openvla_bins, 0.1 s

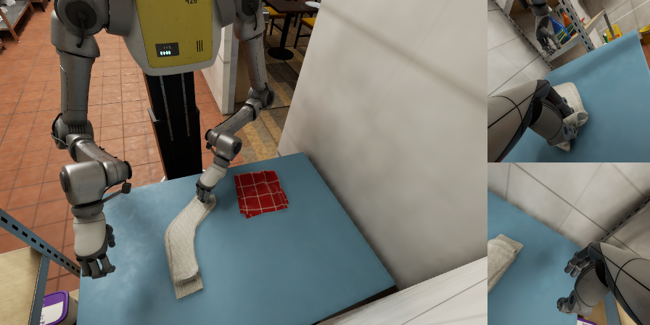R -362 252 627, -10 66 75, 18 75 -64, 50, tips 13 18 134, 25 84 135, 7 84 135, -11 84 132. L -157 135 906, -21 78 59, 46 -46 76, 5, tips 16 -33 134, 25 -54 135, 7 -56 136, -11 -57 132. Base. Camera 1642, 10 -66 -75

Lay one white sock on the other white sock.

128 128 128 128 128 128 122 128 128 128 128 128 128 128 128 128 128 128 128 128 128 128 126 127 129 0 128 126 128 128 128 128 128 129 128 128 129 128 128 128 128
